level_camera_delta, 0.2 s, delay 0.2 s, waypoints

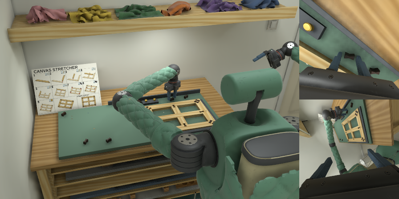R 652 807 1592, -84 50 -19, 51 86 3, 110. L 160 1118 1744, 0 100 0, 77 0 63, 44. Base. Camera 1168, 0 55 84, 100 0 0

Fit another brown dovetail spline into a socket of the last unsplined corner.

R500500500 L500500500500500500477 B500500500
